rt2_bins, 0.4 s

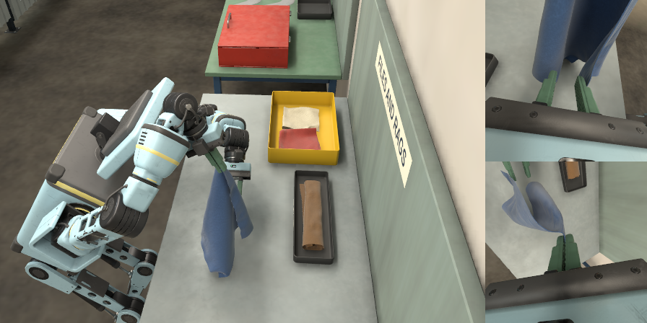R 533 -168 410, 46 -9 -88, 89 3 46, 2. L 541 -58 171, 0 -83 -56, -100 -1 1, 31. Base. Camera 706 -1136 1276, -9 75 -65, 100 9 -3

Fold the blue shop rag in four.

0 128 128 128 128 128 128 255 128 168 129 128 128 128 163 128 128 128
